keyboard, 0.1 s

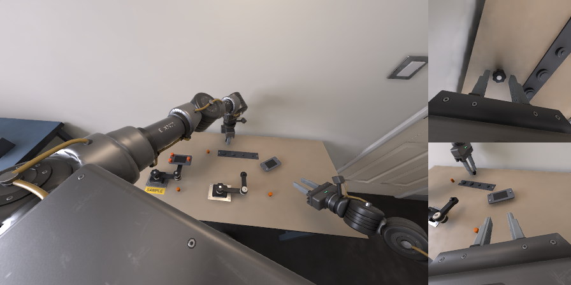R 370 589 245, -34 57 75, 91 -1 42, 34. L 83 675 559, 0 100 0, 8 0 -100, 42. Head 25 52. Camera 701, 0 78 62, 100 0 0

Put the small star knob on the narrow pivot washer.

L> f1
